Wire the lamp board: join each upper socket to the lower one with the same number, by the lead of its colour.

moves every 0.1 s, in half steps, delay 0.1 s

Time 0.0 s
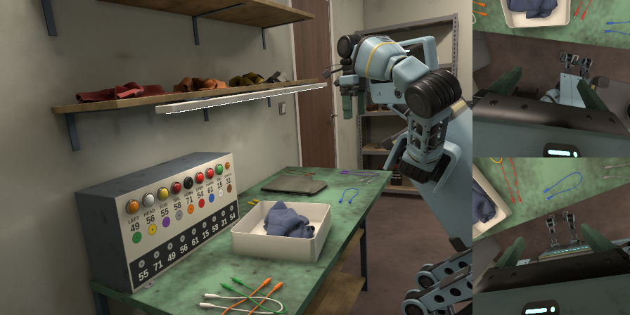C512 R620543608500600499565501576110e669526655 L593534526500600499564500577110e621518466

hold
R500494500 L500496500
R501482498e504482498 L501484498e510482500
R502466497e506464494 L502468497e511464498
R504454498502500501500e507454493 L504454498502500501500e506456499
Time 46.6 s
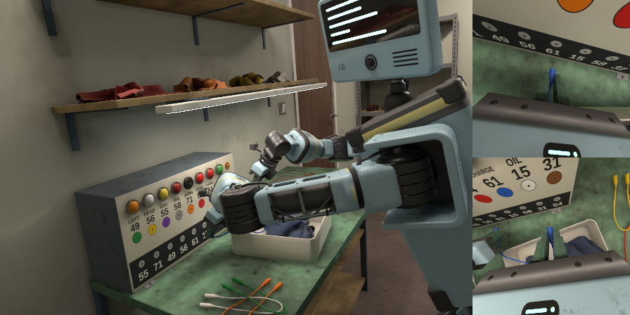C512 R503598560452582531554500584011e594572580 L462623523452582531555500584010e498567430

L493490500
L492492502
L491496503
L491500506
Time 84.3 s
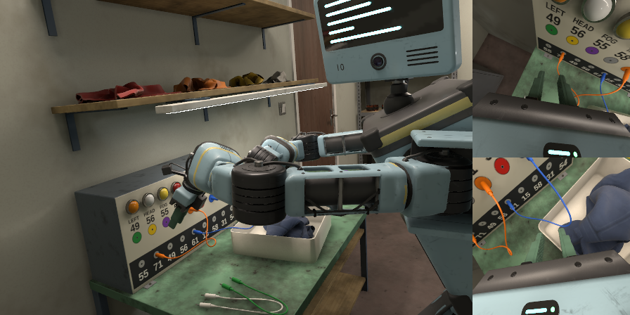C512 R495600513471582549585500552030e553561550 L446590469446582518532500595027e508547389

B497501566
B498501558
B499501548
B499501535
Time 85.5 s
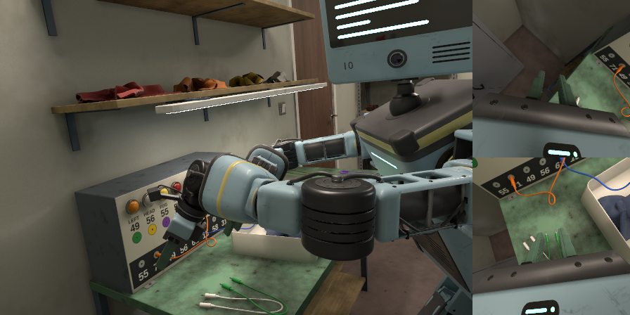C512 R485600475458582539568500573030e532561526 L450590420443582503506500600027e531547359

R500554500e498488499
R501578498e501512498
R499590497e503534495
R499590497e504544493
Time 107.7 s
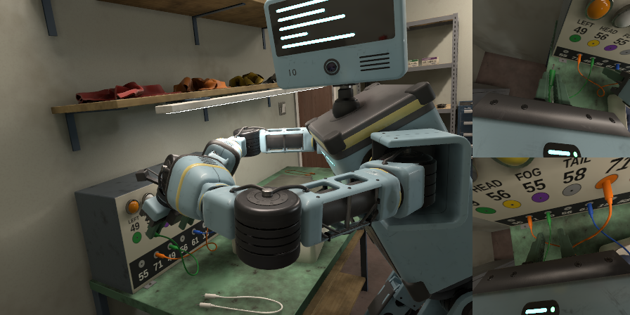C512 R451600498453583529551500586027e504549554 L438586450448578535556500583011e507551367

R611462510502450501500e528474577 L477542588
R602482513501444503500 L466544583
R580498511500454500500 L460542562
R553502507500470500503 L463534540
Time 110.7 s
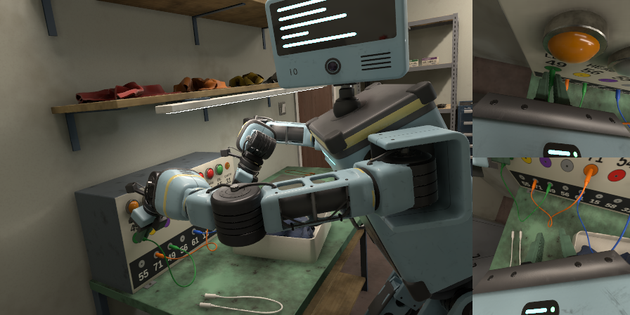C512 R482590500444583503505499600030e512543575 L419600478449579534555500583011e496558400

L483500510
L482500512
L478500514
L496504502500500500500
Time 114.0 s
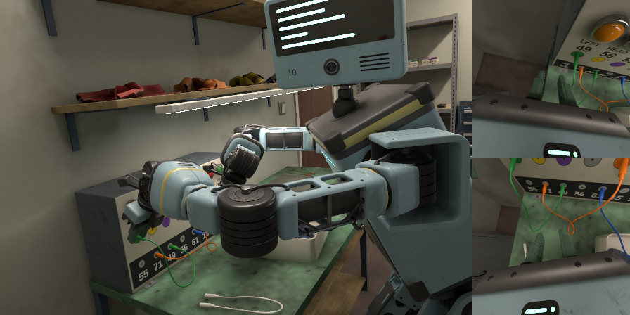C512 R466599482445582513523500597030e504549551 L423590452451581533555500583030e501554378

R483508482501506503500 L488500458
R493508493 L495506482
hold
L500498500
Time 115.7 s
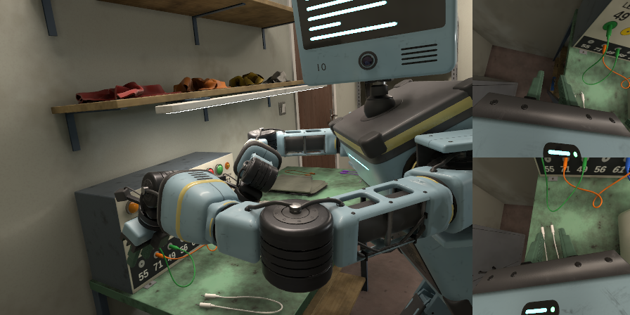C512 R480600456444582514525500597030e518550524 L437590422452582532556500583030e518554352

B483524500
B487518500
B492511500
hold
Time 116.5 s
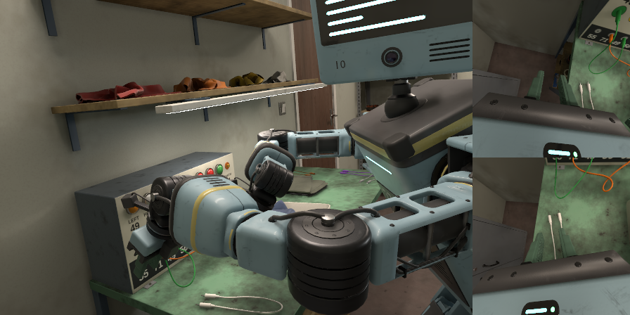C512 R485600448444582514525500597030e524550516 L442590415452582532556500583030e524554343

hold
R500500500
hold
hold
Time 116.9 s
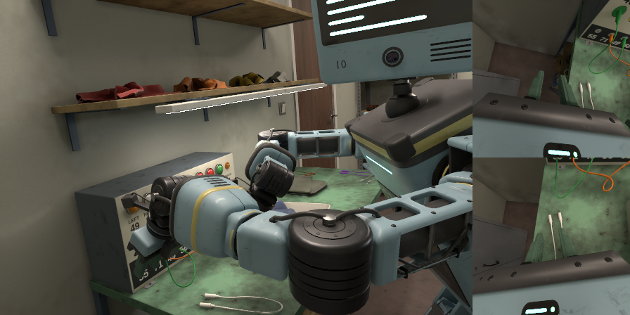C512 R485600448444582514525500597030e524550516 L442590414452582532556500583030e524554343

R488510499
R473526501
R448548501
R430566503
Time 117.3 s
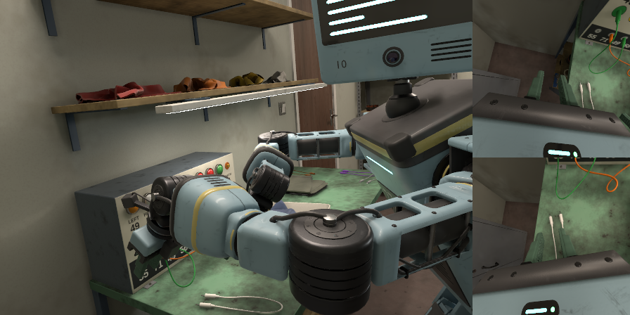C512 R479605448444582514525500597030e524553515 L442590414452582532556500583030e524554343

R426582503e500542483
R437586501e500542478
R458574501e502540482
R478560500e503532488
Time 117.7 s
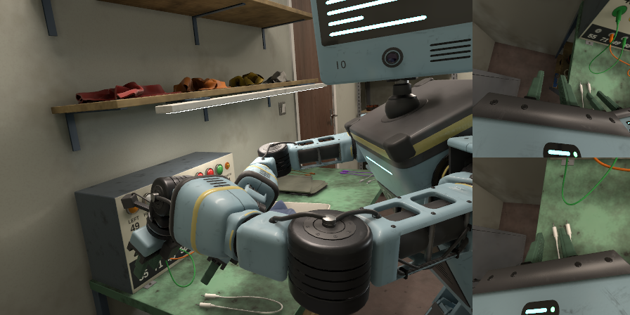C512 R467621449445582515525500597030e524560511 L442590414452582532556500583030e524554343

R493540500
R498524499
hold
R501502498
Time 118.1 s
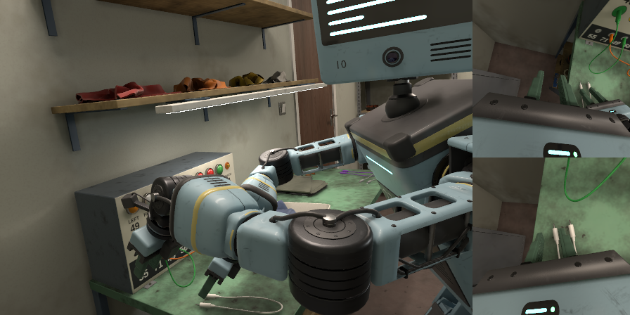C512 R465628449444582515525500597030e524565509 L442590414452582532556500583030e524554343

hold
hold
hold
R499510504499500497500
R498522506498502496500
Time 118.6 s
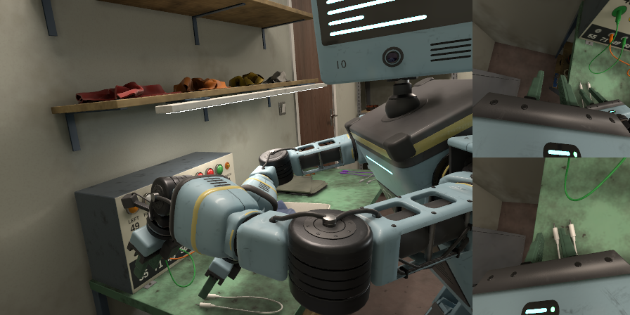C512 R465628448444582514525500597030e524565509 L442590414452582532556500583030e524554343

R497532508498502496500
R498536506499502497500
R499534504
R502528501
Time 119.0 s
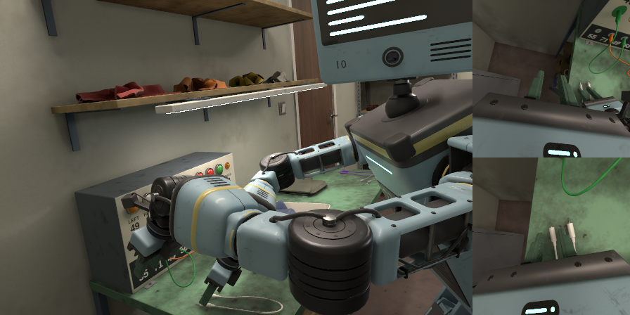C512 R465635450447583515526500597030e525569509 L442590414452582532556500583030e524554343

R500518500
R500510500
hold
hold
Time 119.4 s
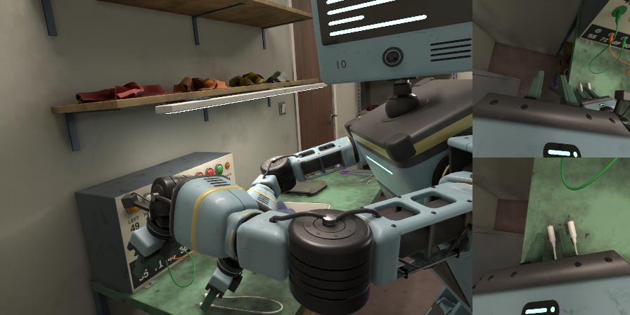C512 R465639450446583514526500597030e525572509 L442590414452582532556500583030e524554343

R500500500500500500470
hold
hold
hold
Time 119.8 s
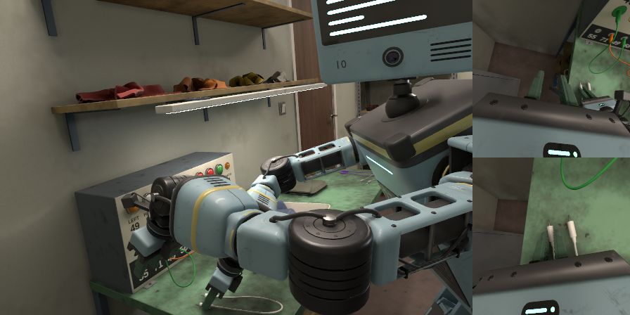C512 R465639450446583514526500597011e525572509 L442590414452582532556500583030e524554343

hold
hold
R500484500 L502504497498496496500
R500466500e496476507 L507510493496490492500
R500438500500496500500e492458512 L513516487492482487500
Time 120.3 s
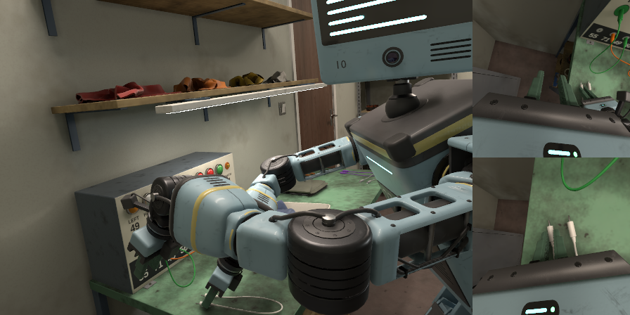C512 R465635450446583514526500597011e525569509 L443591413453584529553500585030e523553344

R502416497501490503500e494450523 L520524485489472481500
R503398492501478506500e496444531 L530532481486462471500
R505396486502466508500e498442535 L539538478486456464500
R508390481500458510500e502438543 L544538481488454461500
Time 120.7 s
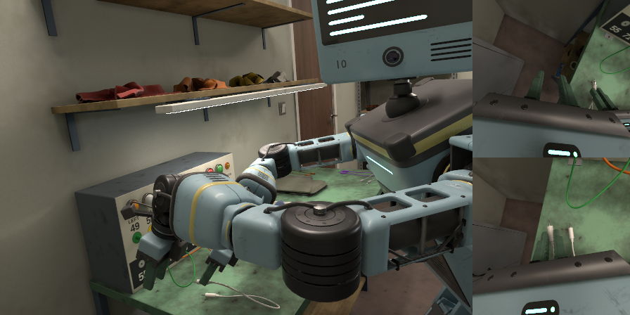C512 R465615448442581506511500599011e524558515 L449597409466594510529500596030e521552349

R511382476499452512500e505438542 L547536484492454458500
R514378476499450512500e510440543 L550532490496454459500
R517378475499452512500e514442541 L551532496499452458500
R518360474498454511500e517436538 L549528502502452458500
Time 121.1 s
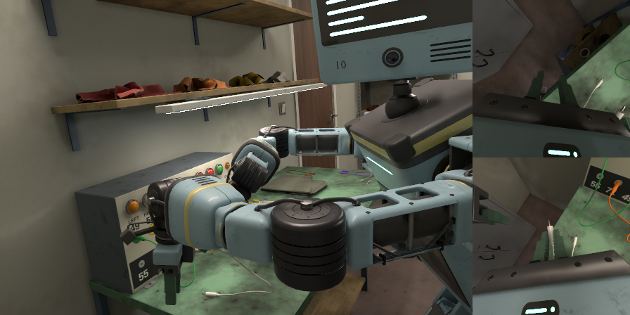C512 R469589443437576484475500597011e526545525 L459605407495600500494500600030e519553355

R520344475496454509500e519434532 L550526505506454458500
R519340479497462508500e518434520 L550524512511454459500
R517344485498474506500e517434507 L546522517514454461500e498518503
R510368492498486503500e515442496 L543520522517454461500e504532498
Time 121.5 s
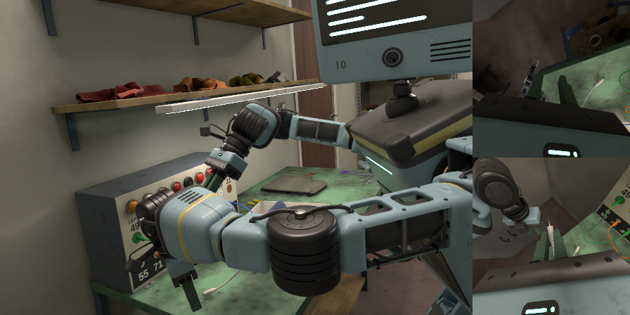C512 R473556438440572465450500586011e530530529 L470610409524596511460500592030e519558358

R505396496499494502500e512452489 L536514525520452463500e511540488
R501426498e509464487 L534516528524452465500
R498442499 L528512531526454469500
R498464499 L524512533529454471500
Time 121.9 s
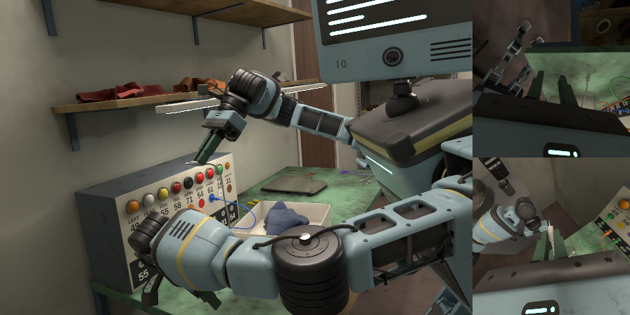C512 R473537438440571463447500585011e532522526 L477613415539584537431500572030e521567354

R500478500 L518508534532452474500
R500496500 L512506532535454478500
R500510500 L507506529534458482500
R499516502 L506508523529464486500
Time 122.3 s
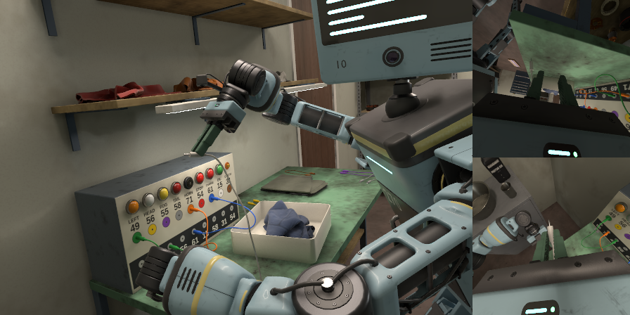C512 R473536438440571463447500585011e532521526 L480615422534564569411499545030e527577345

R499514502 L508512520522472489500
R500512500 L512518518516482494500
R500512500 L514526519508490498500
R500512500 L514526522e506512499
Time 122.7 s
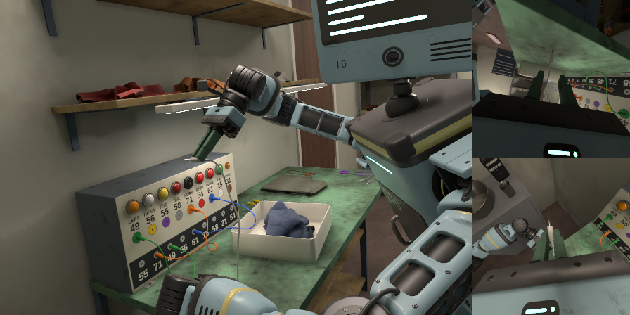C512 R473538438440571463447500585011e532523527 L482618426526553580405500531030e533585340

R500512500 L513526523
R500512500 L509520523
R500512500 L508516520
R500512500 L505510513
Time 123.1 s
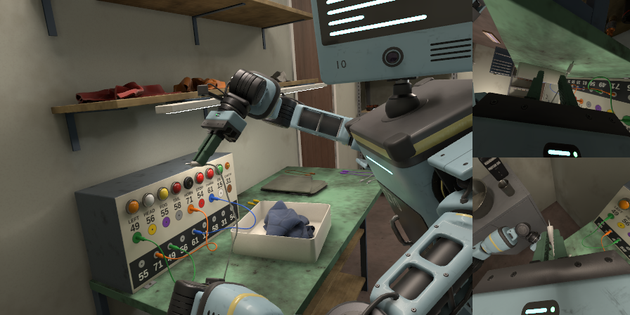C512 R473541438440571463447500585011e532524527 L484623431526553581405500531030e532587342

R500510500 L504506508
hold
hold
R500500500 L500502500
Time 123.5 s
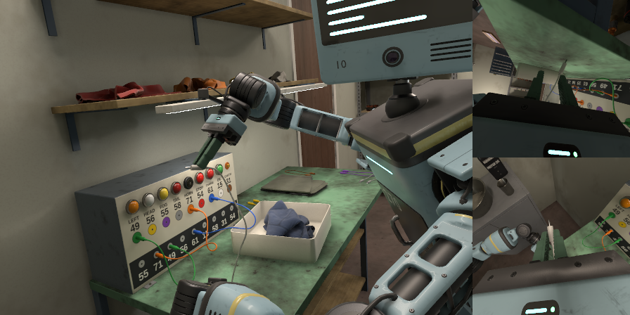C512 R473542438440571463447500585011e531525527 L485623432526553580405500531030e533587342

hold
hold
hold
hold
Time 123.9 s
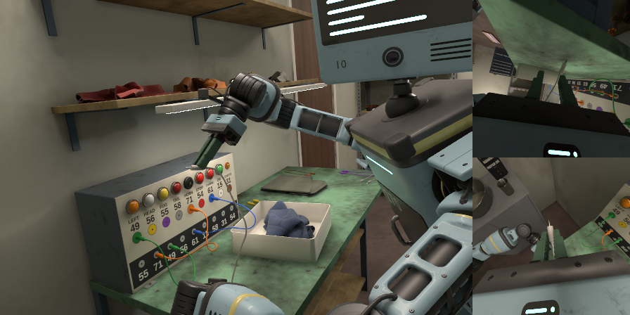C512 R473542438440571463447500585011e531525527 L485624432526553580405500531030e533587342

hold
L499500502
hold
hold
hold
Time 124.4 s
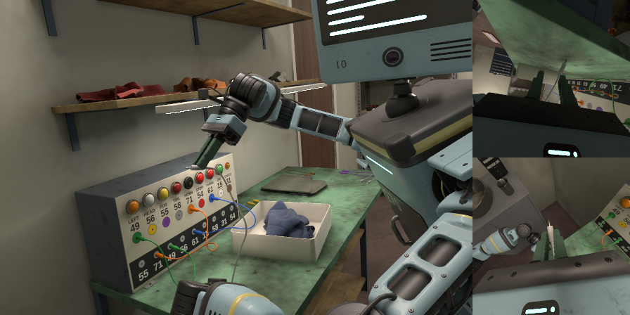C512 R473542438440571463447500585011e531525527 L485624432526553580405500531030e532587343

L498506513502500504504
L496514531502500511500
L492522543505500518500
L488528550506500523500
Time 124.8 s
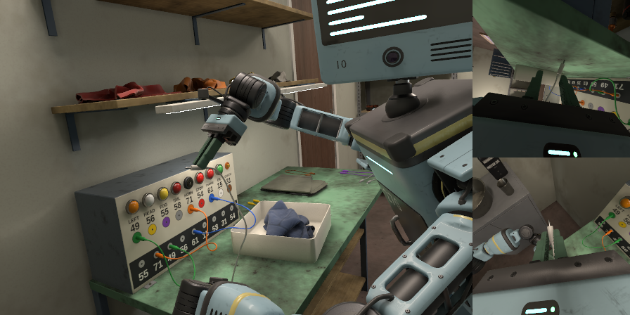C512 R473542438440571463447500585011e531525527 L484626438522553582405492531034e532589346

L487530551506500526500
L486528549505500525500
L492520540505498518500
L499512533503498509500
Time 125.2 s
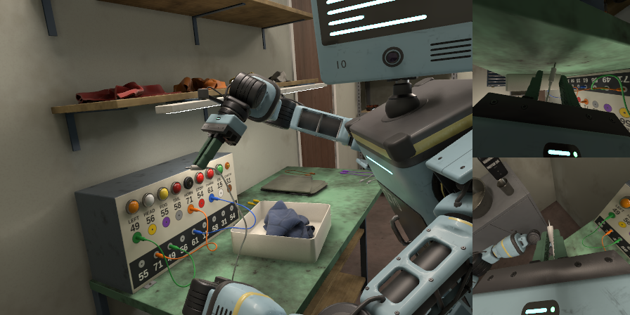C512 R473542438440571463447500585011e531525527 L481632448513553584408475530034e532594352

L503506521
L503502514499500502500e494494506
hold
hold
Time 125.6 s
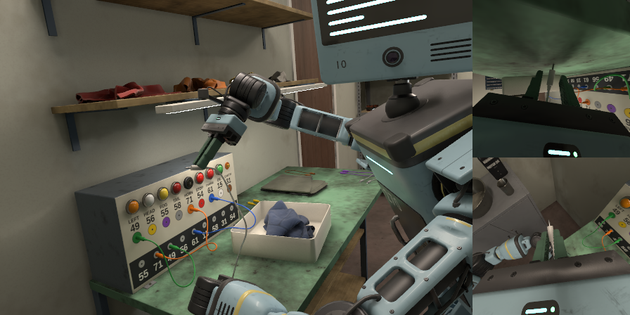C512 R473542438440571463447500585011e531525527 L482633452512553584408473530034e531594353

hold
L500500500500500500466
hold
hold
hold
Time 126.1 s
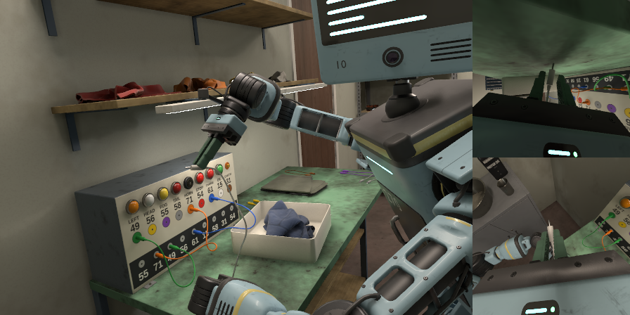C512 R473542438440571463447500585011e531525527 L482633451512553584408473530011e531594353

hold
hold
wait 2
R505510511501506498500 L500482500
R509526523501514498500 L500460500
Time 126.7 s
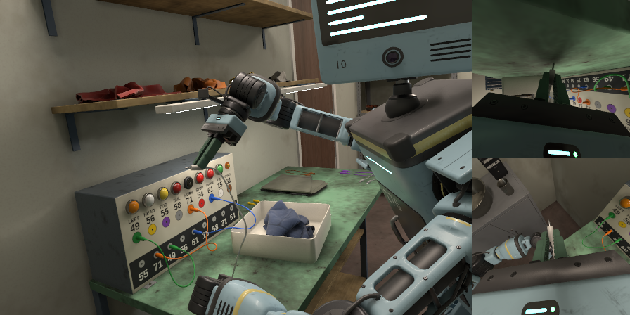C512 R474543438440571464449500586011e532525528 L482632451512553584408473530010e531593353

R518548541501528496500e508502524 L498432499
R527568560503542492500e509500526 L501412498497502501500
R536582572504550491500e508506527 L510402490486508503500
R541590576503554488500e504512522 L521408480474516506500
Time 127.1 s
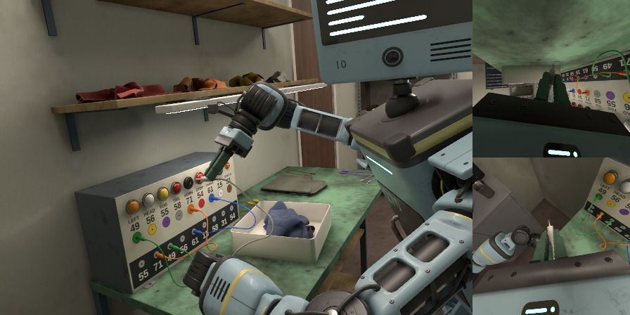C512 R479557450436574483474500597011e533526533 L483615451513557581409474533010e528584349

R545592579501556488500 L531424465458526512500
R547594577501556488500 L539450454444534518500
R547588573501552488500 L537472445440540525500
R544576564500546490500 L532488442441544530500
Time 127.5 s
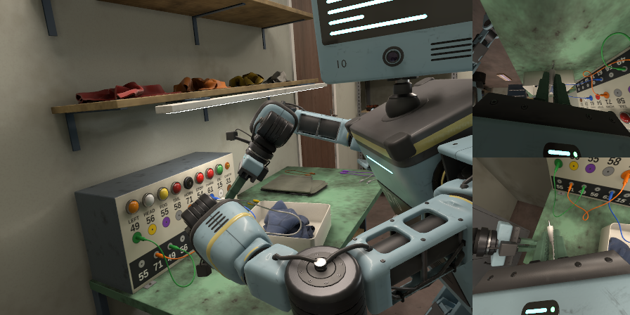C512 R489576466440580508514500599011e533531537 L490602441519584551423480561010e522565349

R533556544498534492500e500518510 L526492440445548535500e488430511
R521534526499522494500 L520488446450548538500e493434507
R509514511499512497500 L514482451456550543500e497442505
L506476458463550545500e502450497
